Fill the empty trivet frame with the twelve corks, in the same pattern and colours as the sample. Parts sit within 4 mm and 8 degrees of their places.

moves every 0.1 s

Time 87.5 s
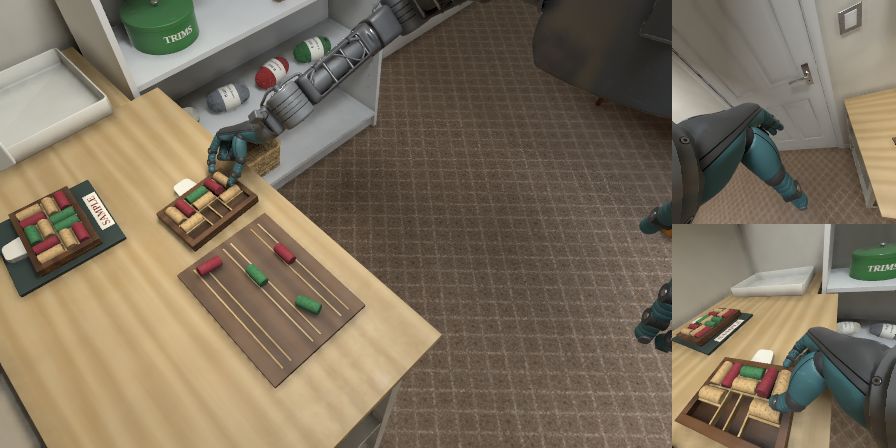C555 R435694421462574445426511566035t514513624i515580625m506544564r490543556e538640491 L566591298488599501536503593096t515512623i521394624m504394625r487393622e661574288

Rt501493500m500500506r500497507
Rt501498500m500500506r500498506
Rm500499505r500500504
Rm500499504r500500503
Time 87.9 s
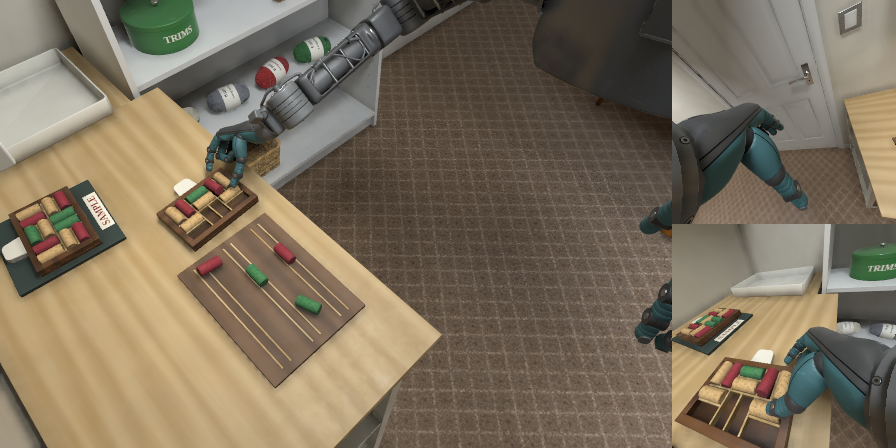C555 R435694421462574445426511566044t515506624i515587625m506544572r490540564e538640491 L566591298488599501536503593096t515512623i521394624m504394625r487393622e661574288

R500497499
R499492499r500500501
R497489498501500501500
R493490496503501503500e491499498
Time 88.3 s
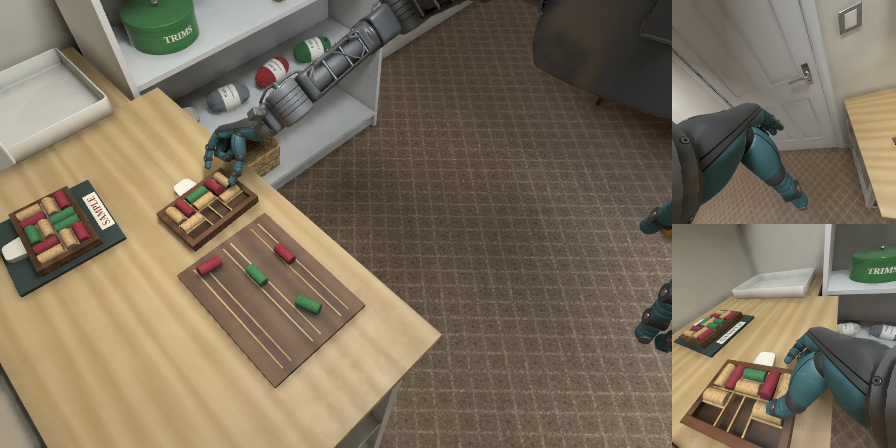C555 R435692420461574445426511566044t515506625i515587625m506543574r490540566e538640491 L566591298488599501536503593096t515512623i521394624m504394625r487393622e661574288

R490494493504501504500
R489499492504501504500
R491502493503501504500
R495503495502501503500
